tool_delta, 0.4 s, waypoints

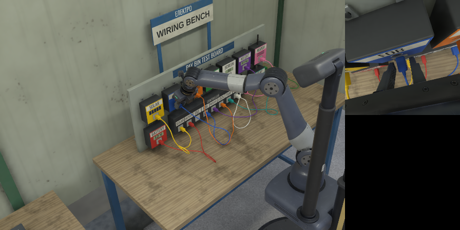R -51 1031 1507, -30 87 38, 77 -1 64, 31. Base. Camera 1242, -5 58 81, 100 8 0

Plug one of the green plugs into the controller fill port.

R500500491501500499500 B499500500
